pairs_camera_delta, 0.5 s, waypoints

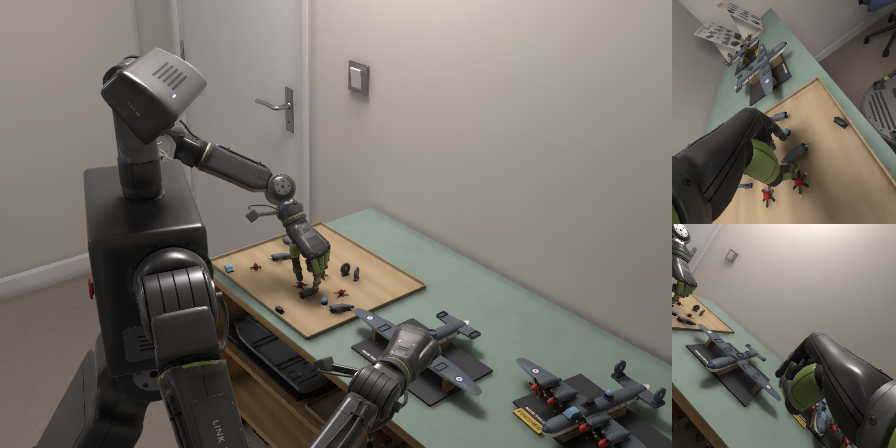R 134 237 1334, 28 42 86, 36 -88 31, 0, tips 21 44 80, 18 48 124, 6 44 74, -10 40 66, -22 38 59. L -67 132 1789, 1 90 43, -70 -30 64, 23, tips 15 -21 124, 15 -74 126, 6 -43 74, -10 -40 66, -21 -39 59. Base. Camera 969, 1 -89 -45

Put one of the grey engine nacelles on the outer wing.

R: position x=+0 y=+0 z=+0 rotation rx=+0.1 ry=+0.0 rz=+0.0 thumb thumb_x=+0 thumb_y=+0 thumb_z=+0 index index_x=-1 index_y=+0 index_z=+0 middle middle_x=+0 middle_y=+0 middle_z=+1 ring ring_x=+0 ring_y=+0 ring_z=+0 little little_x=+0 little_y=+0 little_z=+0 | L: position x=+2 y=+22 z=+11 rotation rx=-0.5 ry=-0.4 rz=-0.3 grip=-1 thumb thumb_x=+0 thumb_y=+0 thumb_z=+0 index index_x=+0 index_y=+0 index_z=+0 middle middle_x=+0 middle_y=+0 middle_z=+0 ring ring_x=+0 ring_y=+0 ring_z=+0 little little_x=+1 little_y=+0 little_z=+0 | base forward=+0 left=+0 turn_left=+0.0
